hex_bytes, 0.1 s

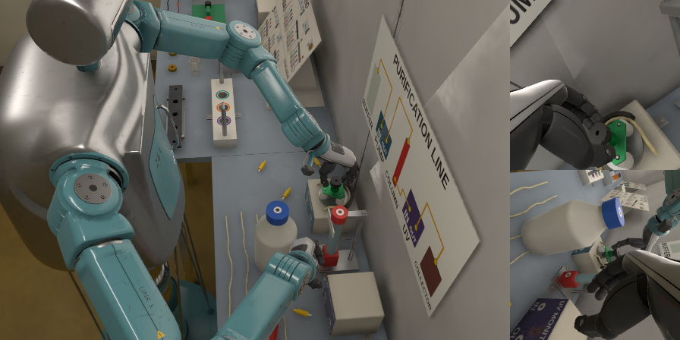R 137 967 521, 47 88 0, 1 0 100, 36, tips 15 21 125, 21 72 126, 4 71 125. L 212 1000 796, 0 100 -1, -98 0 -18, 35, tips 16 -22 124, 21 -72 126, 4 -72 126. Base. Camera 1146, 0 77 64, 100 -1 0

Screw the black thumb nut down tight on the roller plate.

800800800800800800A148008008008008008008008008008008008008067FA55FA0F800800800800800800800800800800800800
